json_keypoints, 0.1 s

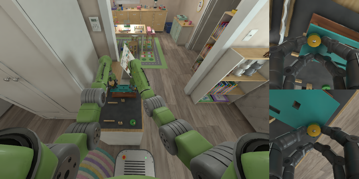R 620 -6 121, -6 -4 -100, 56 -83 0, 22, tips 18 -19 147, 18 19 146, -18 6 147, -18 -9 147. L 655 207 122, -7 -3 -100, 35 -94 0, 23, tips 19 19 147, 18 -20 146, -18 -6 147, -18 8 147. Base. Camera 123 -8 754, 62 2 -79, 2 -100 -1
{"right": {"points": [627.7, -1.2, 240.9, 608.8, 11.3, 121.2, 632.1, -23.6, 121.2], "thumb": [18.5, -18.8, 146.7], "index": [18.4, 19.1, 146.5], "middle": [-18.4, 5.5, 147.1], "ring": [-18.4, -8.5, 146.8]}, "left": {"points": [663.6, 210.9, 241.5, 662.7, 187.2, 121.9, 647.7, 227.4, 121.8], "thumb": [18.7, 19.3, 146.8], "index": [18.4, -19.6, 146.5], "middle": [-18.4, -5.9, 147.4], "ring": [-18.4, 7.7, 147.2]}, "base": [0.0, 0.0, 0.000]}

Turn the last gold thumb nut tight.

{"right": {"points": [628.1, -0.6, 241.2, 613.5, 5.8, 121.5, 627.6, -16.2, 121.5], "thumb": [18.5, -13.8, 144.7], "index": [18.4, 13.1, 144.5], "middle": [-18.4, -1.5, 143.1], "ring": [-18.4, -2.5, 143.8]}, "left": {"points": [663.4, 211.6, 241.5, 658.7, 197.1, 121.9, 650.7, 219.7, 121.8], "thumb": [18.7, 5.3, 141.8], "index": [18.4, -0.6, 139.5], "middle": [-18.4, 14.1, 136.4], "ring": [-18.4, -9.3, 137.2]}, "base": [-0.2, 0.1, 0.000]}
